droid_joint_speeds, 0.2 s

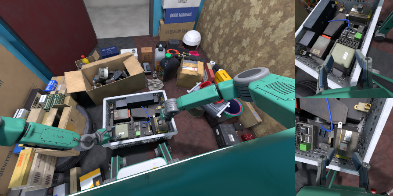R joints 54 32 68 87 48 43 84, 389 -200 247, 10 12 -99, -11 -99 -13, 50. L joints 65 23 37 90 136 -26 -57, 377 116 269, 32 -59 -74, -88 -47 0, 60. Torso joints 36. Base. Head -15 57. Camera 110 -18 1025, 52 -14 -84, -25 -97 0

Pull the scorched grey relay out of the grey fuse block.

[-0.18, 0.52, 0.18, 0.60, -0.98, -0.32, 0.52, 0.57, 0.00, 0.00, 0.00, 0.00, 0.00, 0.00, 0.00, 0.48, 0.000, 0.000, 0.000, 0.00, 0.00, 0.00]
